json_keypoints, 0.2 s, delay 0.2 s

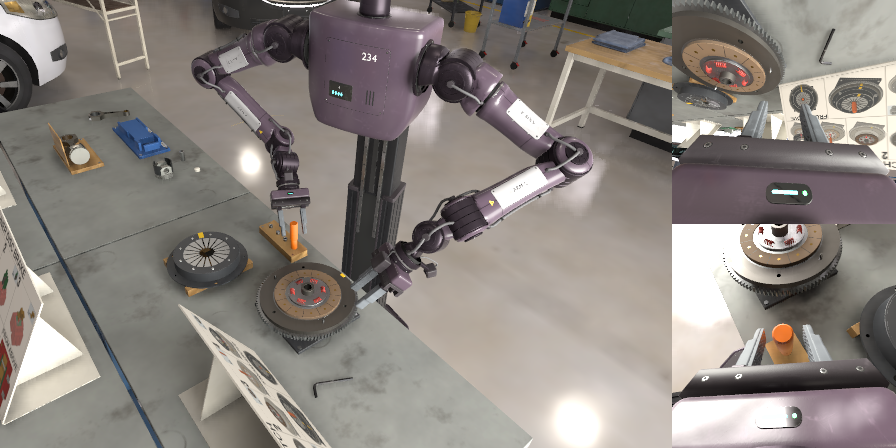R 212 -120 92, 56 49 -67, 66 -75 1, 51. L 435 186 189, 40 -54 -74, 80 60 0, 44. Base. Camera 1138 446 951, -72 -34 -61, -46 89 5
{"right": {"points": [144.3, -178.8, 172.3, 188.7, -93.8, 92.1, 235.2, -146.8, 92.5]}, "left": {"points": [386.9, 250.5, 277.5, 460.4, 205.0, 188.4, 409.4, 166.8, 188.6]}, "base": [0.0, 0.0, 0.000]}

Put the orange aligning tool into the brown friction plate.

{"right": {"points": [144.5, -178.6, 172.0, 201.8, -108.2, 91.9, 222.5, -132.0, 92.1]}, "left": {"points": [387.0, 250.5, 277.4, 460.5, 205.0, 188.3, 409.6, 166.8, 188.5]}, "base": [0.0, 0.2, 0.000]}
